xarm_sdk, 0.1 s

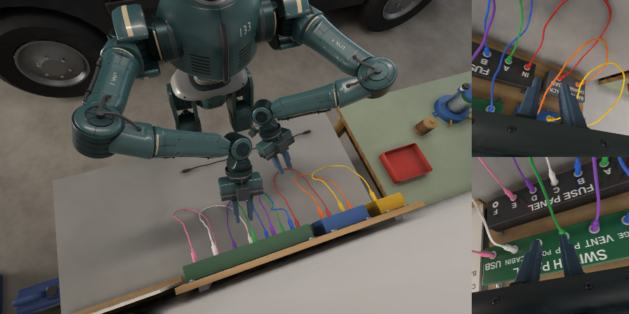R 538 -62 1041, 71 -9 -70, 13 99 1, 25. L 417 127 975, 66 24 -71, -32 95 2, 25. Base. Camera 639 -160 1760, -36 17 -92, 31 95 5
right.set_servo_cartesian([537.6, -62.4, 1041.0, 179.2, 45.5, 171.9])
right.set_gripper_position(197)
left.set_servo_cartesian([417.0, 126.9, 974.8, 178.6, 44.7, -162.1])
left.set_gripper_position(197)
base.move(0.0, 0.0, 0.0)

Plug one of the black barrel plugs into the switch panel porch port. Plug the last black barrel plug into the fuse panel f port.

right.set_servo_cartesian([507.5, -79.1, 1030.9, 180.0, 45.4, 162.7])
left.set_servo_cartesian([399.8, 148.0, 961.3, 179.3, 44.9, -153.2])
